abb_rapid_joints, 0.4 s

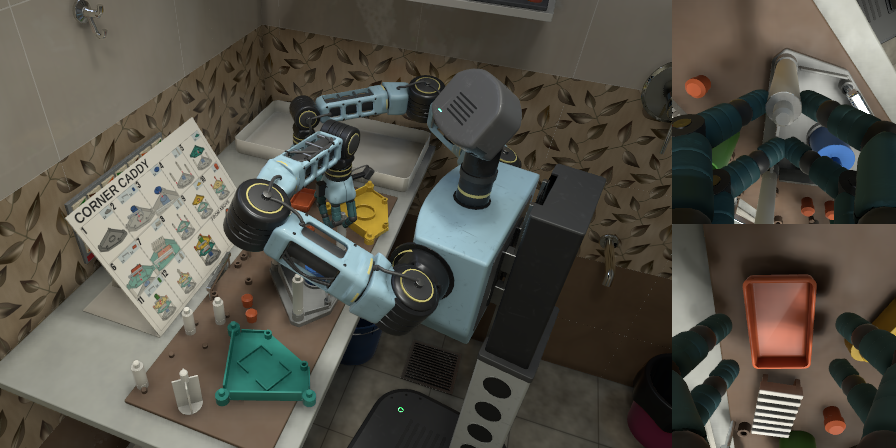R joints 104 35 -105 84 -77 85 33, 533 -167 63, 0 0 -100, -97 -25 0, 67, tips 19 -42 131, 19 42 131, -19 42 131, -19 -42 131. L joints 114 19 -94 111 112 -84 60, 344 -13 129, 1 -3 -100, -87 50 -3, 14, tips 19 15 129, 19 -15 130, -19 -4 128, -19 6 127. Torso joints 614. Base. Camera -134 835 904, 38 -68 -63, -85 -52 4
T_ROB_R: MoveAbsJ [104.4,34.8,-105.0,83.7,-77.5,84.8,32.6], vmax, fine, tool0;
T_ROB_R: g_MoveTo 67.5;
T_ROB_R: Set_thumb [18.6,-41.8,130.8];
T_ROB_R: Set_index [18.6,41.9,131.0];
T_ROB_R: Set_middle [-18.6,41.7,131.0];
T_ROB_R: Set_ring [-18.6,-41.9,131.0];
T_ROB_L: MoveAbsJ [114.3,18.9,-94.0,110.6,112.2,-84.1,60.3], vmax, fine, tool0;
T_ROB_L: g_MoveTo 14.0;
T_ROB_L: Set_thumb [18.6,15.1,129.0];
T_ROB_L: Set_index [18.6,-15.2,129.8];
T_ROB_L: Set_middle [-18.6,-4.4,127.5];
T_ROB_L: Set_ring [-18.6,5.5,127.5];
Set_torso [613.6];
Set_base [0.0,0.0,0.0];

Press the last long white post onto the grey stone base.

T_ROB_R: MoveAbsJ [104.6,34.8,-104.9,83.7,-77.4,85.0,32.6], vmax, fine, tool0;
T_ROB_R: g_MoveTo 68.0;
T_ROB_R: Set_thumb [18.5,-42.1,130.6];
T_ROB_R: Set_index [18.6,42.2,131.0];
T_ROB_R: Set_middle [-18.6,42.0,130.9];
T_ROB_R: Set_ring [-18.6,-42.2,131.0];
T_ROB_L: MoveAbsJ [115.0,18.3,-93.8,110.3,112.7,-85.3,60.6], vmax, fine, tool0;
T_ROB_L: g_MoveTo 0.6;
T_ROB_L: Set_thumb [18.6,12.7,128.1];
T_ROB_L: Set_index [18.6,-10.8,128.3];
T_ROB_L: Set_middle [-18.6,-1.4,126.0];
T_ROB_L: Set_ring [-18.6,2.6,126.0];
Set_torso [612.3];
Set_base [0.0,-0.1,0.0];
